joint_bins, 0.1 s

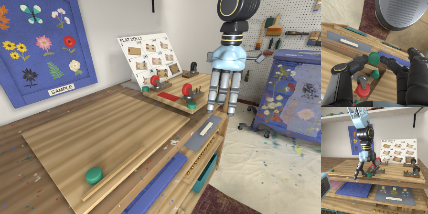R joints 50 22 13 138 -9 21 -127, 399 -234 82, 1 0 -100, -13 99 0, 30, tips 0 -29 175, 30 98 175, 0 25 178, -30 98 176. Torso joints 497. Base. Camera 357 304 321, 42 -77 -48, -89 -46 -4

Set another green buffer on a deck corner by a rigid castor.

138 130 127 124 127 130 119 25 128 128 128 128 128 128 128 128 128 128 128 128 128 128 128 128
